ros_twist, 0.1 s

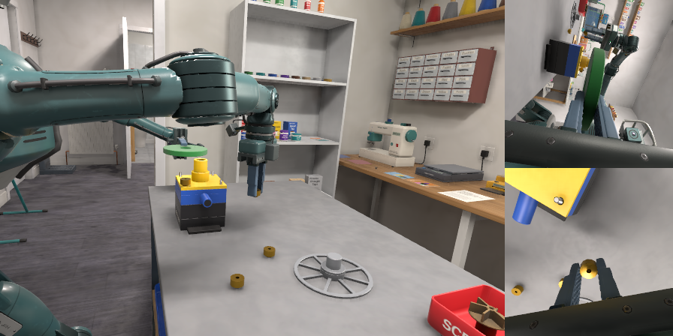R 557 -106 110, -1 0 -100, 82 57 -1, 24. L 504 303 141, -15 -99 1, 1 0 100, 16. Base. Camera 203 -714 323, 48 85 -22, 88 -48 6

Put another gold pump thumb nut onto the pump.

right_twist: {linear: {x: -0.044, y: 0.170, z: 0.096}, angular: {x: 0.01, y: 0.03, z: 1.90}}
right_gripper: {position: 0.000}
left_twist: {linear: {x: 0.000, y: 0.000, z: 0.000}, angular: {x: 0.00, y: 0.00, z: 0.00}}
left_gripper: {position: 0.014}
cmd_vel: {linear: {x: 0.000, y: 0.000}, angular: {z: 0.00}}
